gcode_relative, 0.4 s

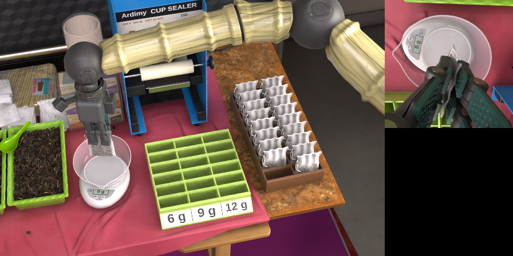R 921 -104 153, 0 0 -100, 41 -91 0, 7. Base. Camera 235 639 1274, 34 -58 -74, -87 -48 -2

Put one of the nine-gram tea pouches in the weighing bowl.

G91 G1 X-0.6 Y1.7 Z-36.3 A-0.1 B0.1 C0.0 S5.1
